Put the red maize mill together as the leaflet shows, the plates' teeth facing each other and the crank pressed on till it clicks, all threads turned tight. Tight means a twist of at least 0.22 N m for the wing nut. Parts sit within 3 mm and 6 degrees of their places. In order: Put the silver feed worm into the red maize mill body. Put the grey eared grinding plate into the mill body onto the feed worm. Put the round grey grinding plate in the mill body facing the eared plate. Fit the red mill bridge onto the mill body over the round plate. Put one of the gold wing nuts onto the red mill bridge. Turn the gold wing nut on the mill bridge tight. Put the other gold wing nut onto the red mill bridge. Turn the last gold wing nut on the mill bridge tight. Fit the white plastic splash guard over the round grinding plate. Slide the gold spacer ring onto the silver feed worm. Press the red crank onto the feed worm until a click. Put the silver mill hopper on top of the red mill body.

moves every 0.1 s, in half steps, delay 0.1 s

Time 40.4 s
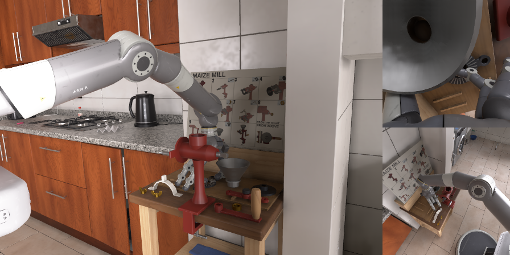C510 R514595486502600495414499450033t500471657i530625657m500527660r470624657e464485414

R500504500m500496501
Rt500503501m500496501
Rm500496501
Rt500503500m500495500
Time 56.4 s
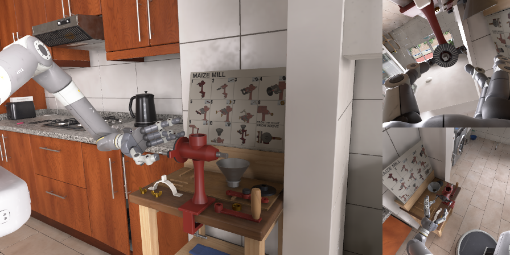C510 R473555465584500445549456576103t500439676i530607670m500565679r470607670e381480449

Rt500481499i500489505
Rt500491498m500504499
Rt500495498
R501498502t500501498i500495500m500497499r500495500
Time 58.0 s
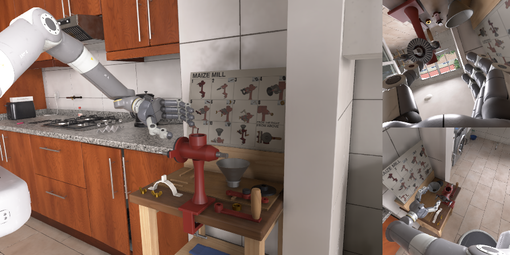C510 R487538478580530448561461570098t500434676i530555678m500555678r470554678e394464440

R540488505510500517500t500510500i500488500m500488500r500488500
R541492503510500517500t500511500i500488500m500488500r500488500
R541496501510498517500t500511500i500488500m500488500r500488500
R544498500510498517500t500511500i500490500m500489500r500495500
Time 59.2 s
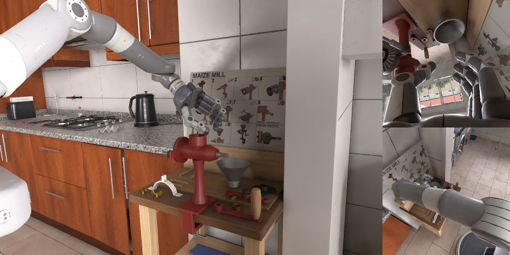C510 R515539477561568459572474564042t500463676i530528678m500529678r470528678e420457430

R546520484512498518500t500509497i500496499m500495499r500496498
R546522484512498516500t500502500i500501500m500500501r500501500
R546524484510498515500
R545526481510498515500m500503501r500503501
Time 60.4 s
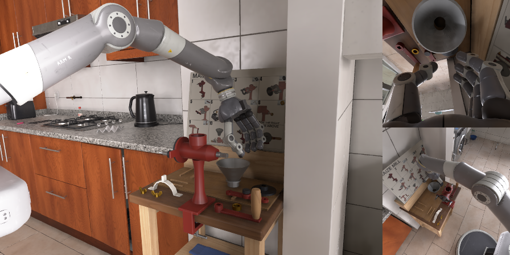C510 R544559466529594479578490562040t500467676i530531678m500530678r470530678e451469417

R532540482510498515500
R529540485512498516500
R527540485512498516500
R525540486510498515500
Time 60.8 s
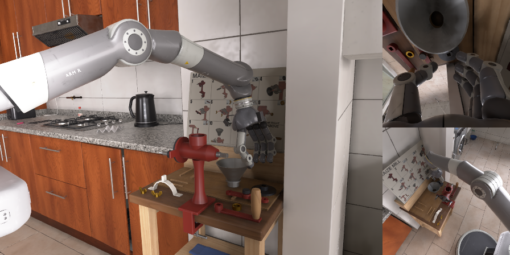C510 R551568462517598487578494562040t500467676i530531678m500530678r470530678e461478413

R519542491510498515500
R516542494510498515500
R512538495509500513500
R507532498508500508500
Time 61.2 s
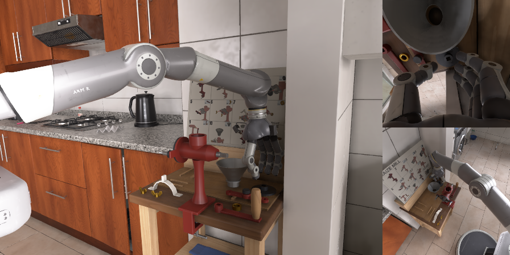C510 R555578460506600495578499563040t500467676i530531678m500530678r470530678e469491410

R504522501505500505500
R501512502
R501506502
hold
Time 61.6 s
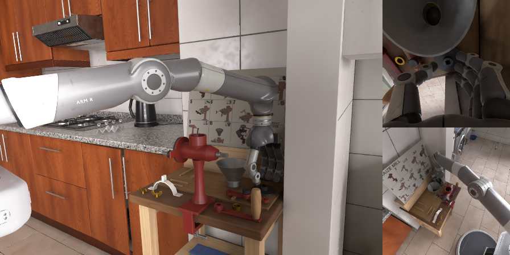C510 R555582460502600497578500562040t500467676i530531678m500530678r470530678e472500409

hold
hold
R502504501498490499500
R502508501499480498500
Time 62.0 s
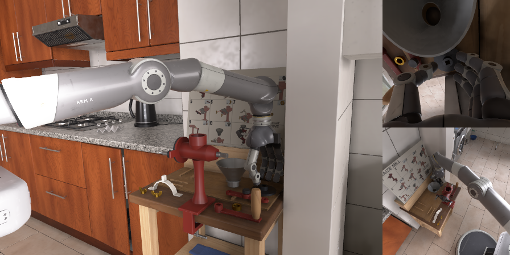C510 R555582460502600497578500562040t500467676i530531678m500530678r470530678e472500409

R501514502499474498500
R501514502499472498500
R501514502497472497500
R502512501497476497500
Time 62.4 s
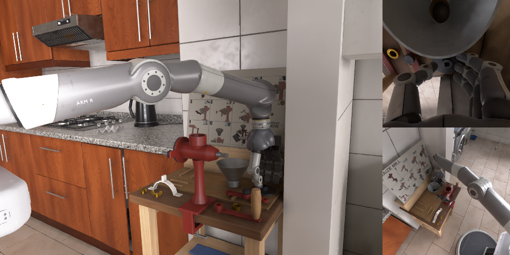C510 R556585461504600496563500577040t500467676i530531678m500530678r470530678e472500409

R501512502499484498500
R502510501501492498500
R502508501
R502504501
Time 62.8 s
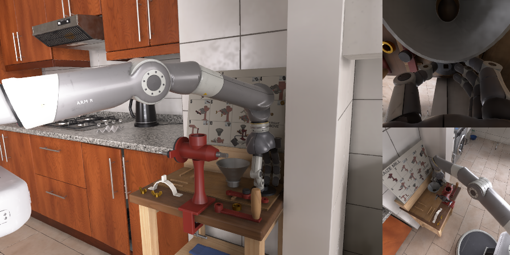C510 R556587461506600496555500584040t500467676i530531678m500530678r470530678e471500409

R500504500
hold
Rt500508500i500493501m500491500r500492500
Rt500512500i500489501m500487500r500488500
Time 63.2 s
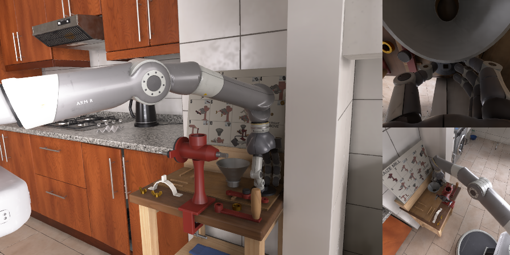C510 R556588461506600496555500584040t500467676i530530677m500530678r470530678e471500409

Rt500512500r500488500
Rt500505500i500495500m500494500r500495500
Rt500499499i500495500m500499499r500497500
Rt500512496i500496499m500492497r500496499
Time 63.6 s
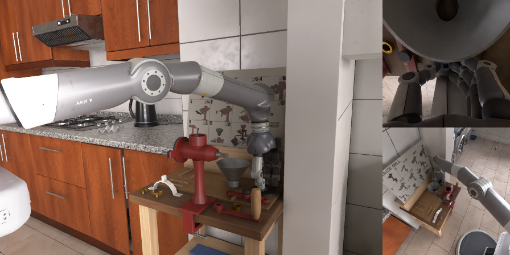C510 R556587461506600497555499584023t500475677i530521678m500521679r470519678e472500409

Rt500522491i500491497m500486495r500491497
Rt500529487i500489496m500483494r500488495
Rt500526489i500490496
Rt500522491m500480494r500495498
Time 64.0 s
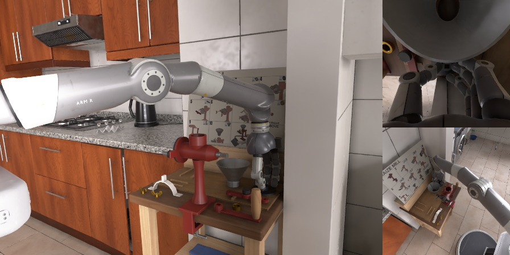C510 R556587461506600496555500584020t500481674i530512675m500524679r470510675e472500409

Rt500515494i500498499m500478492r500499500
Rt500509497i500500501m500483495r500501501
Rt500505499i500503502m500485496r500503502
R500510500t500503499i500504502m500487496r500504502
R500508500t500493502i500511503m500496498r500512503
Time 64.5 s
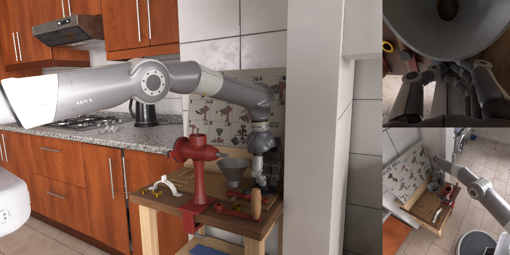C510 R556587461507600496555500584010t500489672i530509675m500522679r470508674e471500409

R500504500t500482504i500518503m500506499r500519503
R500502500t500478504i500519502m500509498r500520502
R498500499t500477504m500512499r500514501
R500496500t500483502m500507500
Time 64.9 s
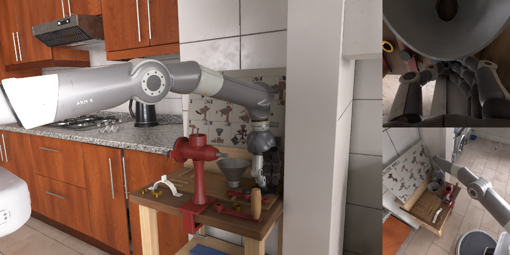C510 R556586461506600496555500584024t500478674i530525678m500525678r470524678e471500410

R500490500502504501500t500494500m500503500
R499486498504510501500t500499500
R499488498506516500500t500502500
R499490496508520500500t500502500
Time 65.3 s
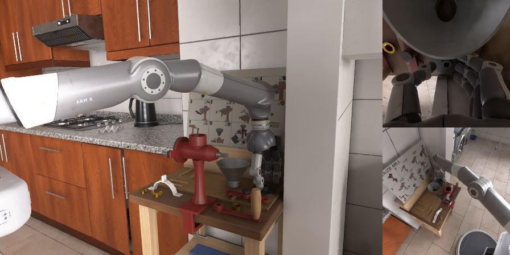C510 R556585461506600497558499582045t500464676i530531678m500532678r470531678e471498409

R499494498510520501500
R499498498508518500500e506476479
R499498498506512500500
hold
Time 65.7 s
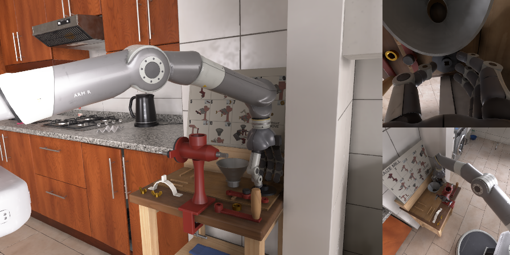C510 R556584460506600502569494572043t500466676i530531678m500532678r470531678e472492405

hold
R499500502500500500500
R500500500
R500504500
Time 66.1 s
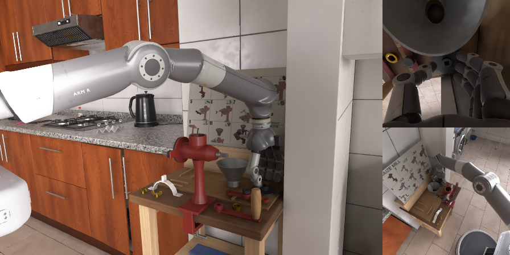C510 R556583460506600504571493570043t500466676i530531678m500532678r470531678e472491404

R501512502
R501518502
R502518501
R500514500
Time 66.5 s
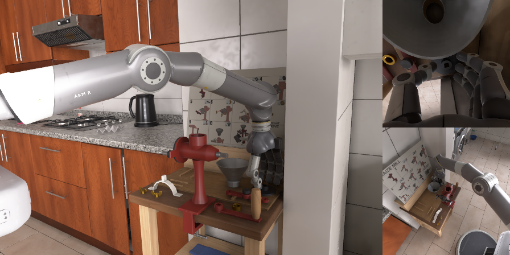C510 R556586461506600504571493570043t500466676i530531678m500532678r470531678e472493405

R500510500
R500508500
hold
R500510500
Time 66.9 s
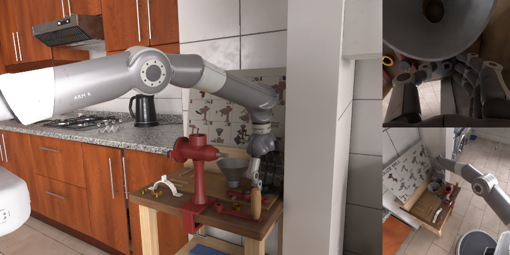C510 R556587461506600504571493570043t500466676i530531678m500532678r470531678e473494405

hold
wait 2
R500506500t500507500i500492500m500492500r500492500
Rt500511500i500489500m500489500r500488500
R501504502i500489500m500488500r500488500
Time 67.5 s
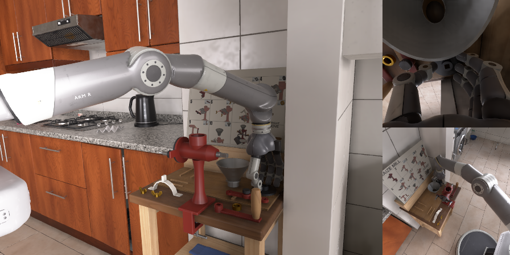C510 R556587461506600503571494571038t500468675i530528678m500529678r470528678e473494405

R501504502t500510500i500495500m500495500r500495500
R500504500t500504500i500495500m500502500r500496500
Rt500502499i500499499m500498499r500499499
Rt500507498i500496499m500493498r500496499
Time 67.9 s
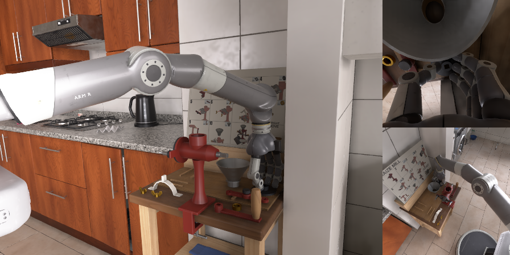C510 R556587461506600504571493570025t500477676i530520678m500525678r470520678e473494405

Rt500513495i500494498m500488497r500493498
Rt500517493i500492497m500487496r500491497
R500500500t500518492i500493497m500486496r500492497
R502494501t500519492i500493498m500483495r500493498
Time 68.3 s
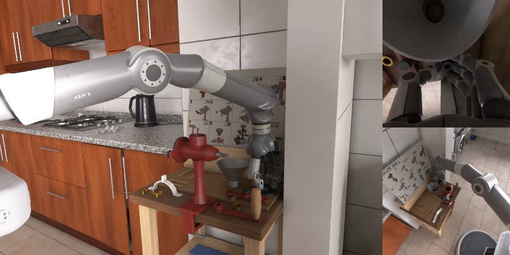C510 R556588461506600504571493571022t500479675i530513675m500524678r470512676e473494405

R502490501i500496499
R500488500t500514495m500480494
R498488499i500499500m500490497
R499482498t500505499i500501501m500491498r500501501
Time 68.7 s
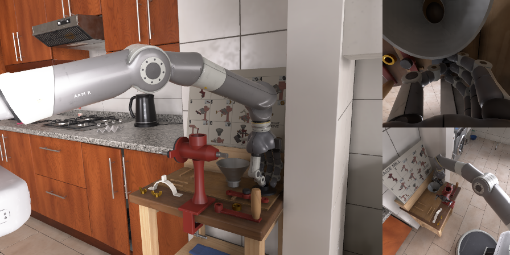C510 R556586461506600504571493570006t500489671i530509674m500519677r470507674e472493405

R499478498t500501500i500503502m500494498r500503502
R497480495t500498501i500505502m500495498r500505502
R499486498t500498501i500504502m500496499r500506502
Rt500491504i500507502m500504501r500508502
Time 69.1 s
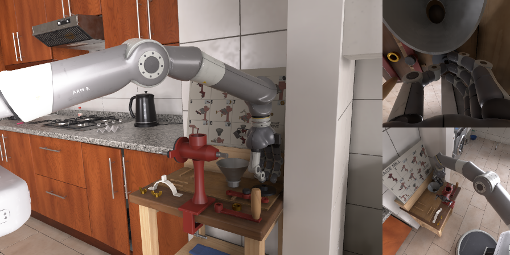C510 R556582460506600504571493570001t500489672i530512676m500514676r470510676e472490404

Ri500505502m500504502
Rt500493503
Rt500492502i500506501m500505501r500506501
R501504502498500501500t500486500i500513500m500513500r500514500
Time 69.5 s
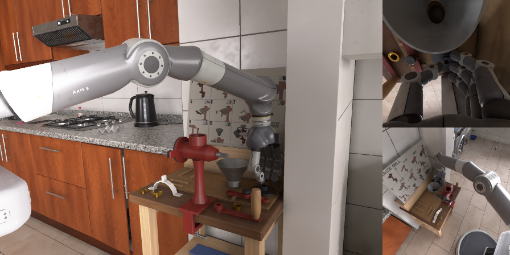C510 R556581460506600504571493570013t500481675i530517678m500517678r470517678e472489404

R503508505t500487500i500513500r500513500
R503510505498502501500t500490500
R502508501
R500506500
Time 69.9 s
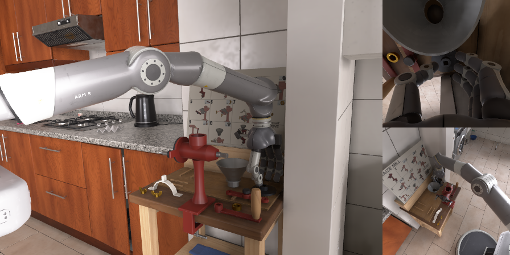C510 R556583461505600502571495570037t500469676i530530678m500529678r470529678e472494406

R500506500
R500508500
R500512500
R500512500
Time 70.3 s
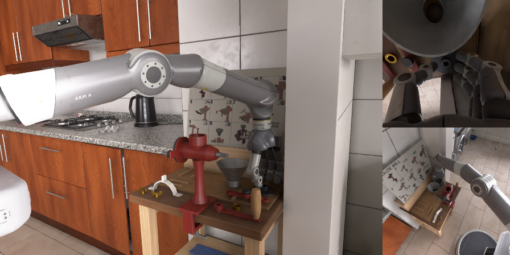C510 R556585461505600502571495570039t500468676i530530678m500530678r470530678e472495406

R500512500
R499510502
R499510502
hold
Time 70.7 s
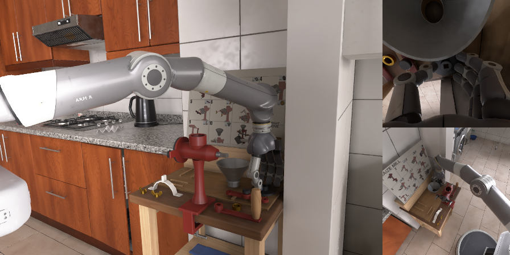C510 R556587461505600502571495570039t500468676i530530678m500530678r470530678e473496406

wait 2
Rt500508500i500492500m500492500r500492500
Rt500512500i500488500m500489500r500489500
Rt500512500i500488500m500489500r500489500
Rt500503500i500499500m500499500r500499500
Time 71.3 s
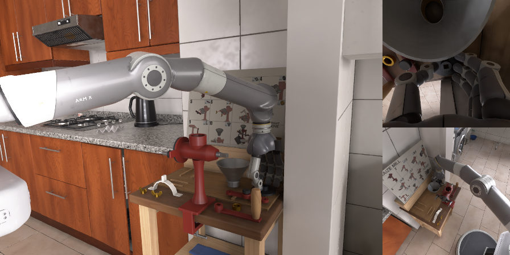C510 R556587461505600502571495570029t500472676i530525678m500525678r470525678e473497406

Rt500507497i500499499m500497498r500499499
Rt500513495i500497498m500493497r500496498
Rt500516494i500493498m500491497r500493498
Ri500494498
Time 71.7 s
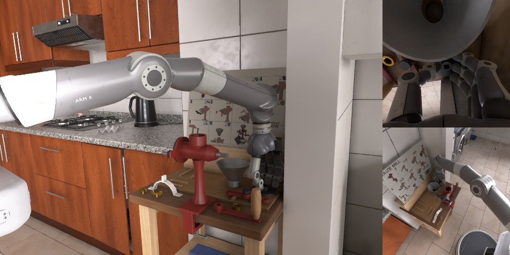C510 R556588461505600502571495570024t500476676i530521678m500523678r470521677e473497406

Rt500514495i500495499m500487497r500495499
R496500501i500496499m500485496
R490500506501498502500r500497499
R485502508m500483496
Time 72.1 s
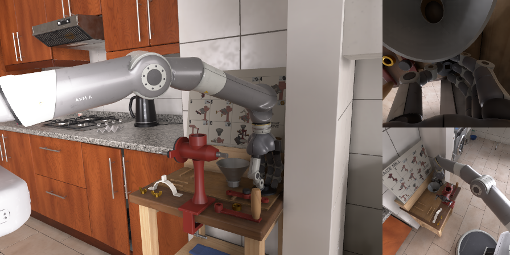C510 R556588461505600502571495570022t500480675i530514676m500525678r470514676e472496406

R481504509501500502500i500499500m500482495r500498500
R478502511503500503500
R483502508
R488504505501500502500
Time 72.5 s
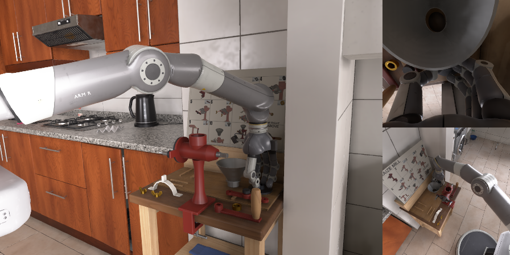C510 R553587463504600504571495570021t500481674i530512675m500526679r470512675e472493406

R493504504t500506498m500490498
Rt500499500m500499500
Rt500498500i500502500m500501500r500502500
R498504501t500497500i500503500m500503500r500504500
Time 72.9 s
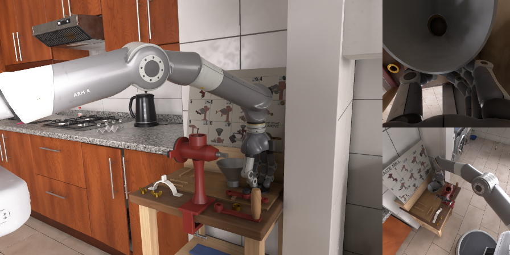C510 R551587464503600505571495570022t500481674i530512675m500526679r470511675e472491405

Rt500496500i500505500m500504499r500505500
Rt500491500i500512501m500507499r500512501
Rt500487501i500514502r500514502
Rt500486501i500512502m500501499r500512502
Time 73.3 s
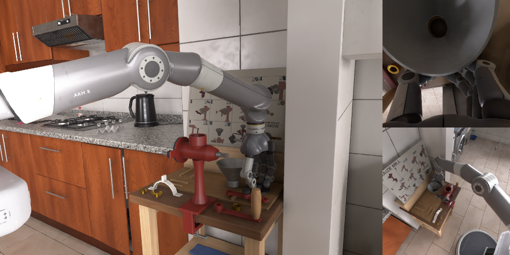C510 R551588464502600505571495570030t500477674i530517675m500530679r470517676e472492406

Rt500488502i500508502m500498500r500508502
Rt500490501m500497500
R500498500t500494501
R500490500t500502500
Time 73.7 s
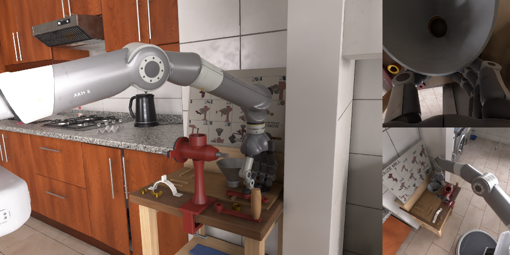C510 R551588464502600505571495570045t500464676i530529678m500532678r470529678e472492406

R500482500t500505500i500501500r500501500
R500474500
R500476500
R500488500t500502500
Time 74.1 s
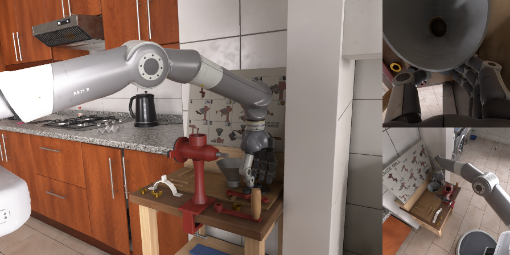C510 R551585464503600505571495570043t500465676i530530678m500531678r470530678e471490405

hold
hold
hold
R511470497497492497500t500504500i500496500m500495500r500495500
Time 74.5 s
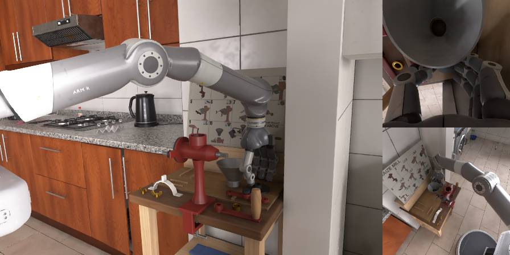C510 R551583464502600505571495570040t500467676i530530678m500531678r470530678e471489405

R521444498495482495500t500505500i500495500
R521430500491474493500i500495500m500495500r500495500
R513432504490470493500t500505500i500496500m500496500r500496500
R501440511488468492500t500504499m500497499r500498499
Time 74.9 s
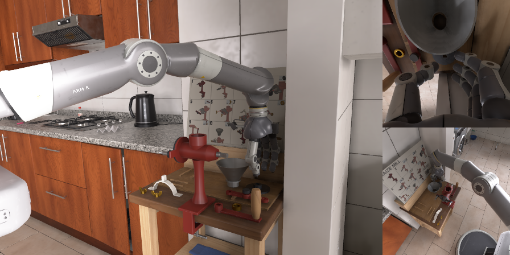C510 R554573463506600502561495579032t500471676i530526678m500526678r470526678e470489407

R488452513488466492500t500502500m500498500r500499500
R476462518485466494500t500505499i500497499m500497499r500497499
R469470521485466494500t500499500i500499500m500501500r500501500
R462482525485466494500t500504499i500497499m500498499r500498499
